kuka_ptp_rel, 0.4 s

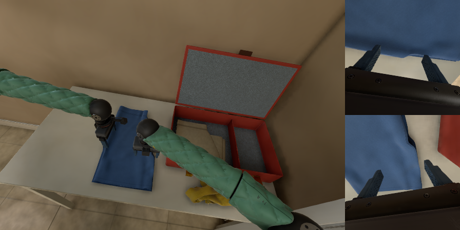R joints 93 49 -101 119 -92 79 -125, 665 -167 97, 0 4 -100, 26 -97 -4, 90. L joints 96 34 -105 112 90 -77 -2, 689 41 89, 1 -1 -100, -98 -18 0, 90. Torso joints 602. Base. Camera 357 -303 799, 64 10 -76, 30 -95 12

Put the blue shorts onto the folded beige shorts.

R: PTP_REL {A1 -0.22, A2 -1.40, A3 0.29, A4 -1.51, A5 -0.30, A6 1.65, A7 16.27}
L: PTP_REL {A1 -0.14, A2 -0.07, A3 -0.08, A4 -0.13, A5 -0.02, A6 -0.05, A7 0.06}
SET_torso({t1 0.9})
